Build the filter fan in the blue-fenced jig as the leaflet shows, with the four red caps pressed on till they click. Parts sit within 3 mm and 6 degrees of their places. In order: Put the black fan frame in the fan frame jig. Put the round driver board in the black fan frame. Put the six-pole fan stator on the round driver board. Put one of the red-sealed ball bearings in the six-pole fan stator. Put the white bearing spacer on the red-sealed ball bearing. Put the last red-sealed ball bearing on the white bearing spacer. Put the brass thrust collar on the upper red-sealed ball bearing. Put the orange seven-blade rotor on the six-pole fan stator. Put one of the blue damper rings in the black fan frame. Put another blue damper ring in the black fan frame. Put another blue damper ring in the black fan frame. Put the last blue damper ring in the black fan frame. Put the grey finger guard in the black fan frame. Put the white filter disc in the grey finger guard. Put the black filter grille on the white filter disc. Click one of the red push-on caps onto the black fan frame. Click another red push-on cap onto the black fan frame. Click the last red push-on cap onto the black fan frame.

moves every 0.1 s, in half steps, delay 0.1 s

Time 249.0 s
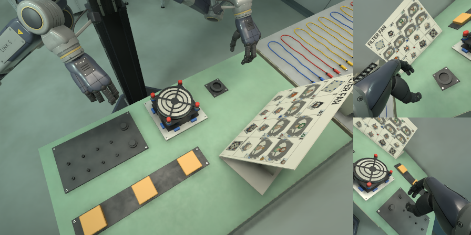C562 R445615327500600500572500430022t515528624i524566626m506565625r491540566l479539560e358600327 L561632390500600500448501586062t515492624i523415625m506415625r490460566l478461560e544635469

R440504454
R458506468
R474508480e478510522
R488504492e490502510
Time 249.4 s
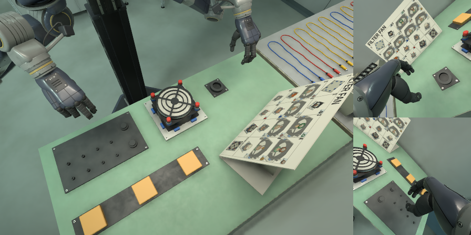C562 R432616317500600501572500430022t515528624i524566626m506565625r491540566l479539560e348609337 L561632390500600500448501586062t515492624i523415625m506415625r490460566l478461560e544635469

R496500500
hold
hold
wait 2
R500500504
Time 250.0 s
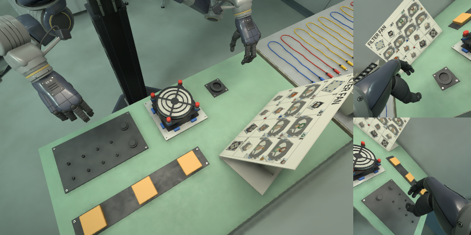C562 R430617316500600500572500430022t515528624i524566626m506565625r491540566l479539560e346609338 L561632390500600500448501586062t515492624i523415625m506415625r490460566l478461560e544635469

hold
hold
hold
hold
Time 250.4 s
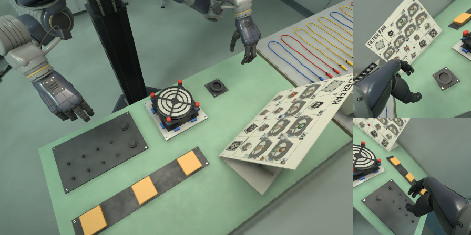C562 R430617316500600500572500430022t515528624i524566626m506565625r491540566l479539560e347609338 L561632390500600500448501586062t515492624i523415625m506415625r490460566l478461560e544635469

hold
hold
hold
hold
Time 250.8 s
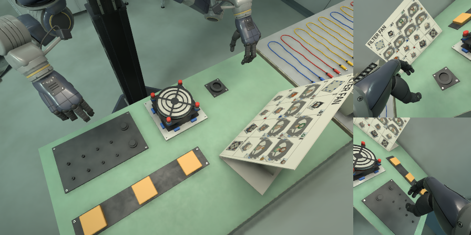C562 R430617316500600500572500430022t515528624i524566626m506565625r491540566l479539560e347609338 L561632390500600500448501586062t515492624i523415625m506415625r490460566l478461560e544635469

hold
hold
hold
hold
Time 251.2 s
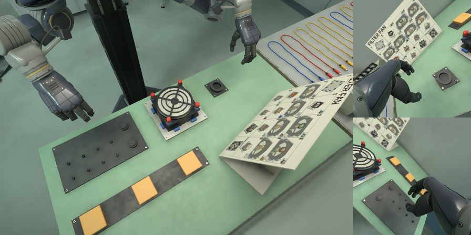C562 R430617316500600500572500430022t515528624i524566626m506565625r491540566l479539560e347609338 L561632390500600500448501586062t515492624i523415625m506415625r490460566l478461560e544635469

done
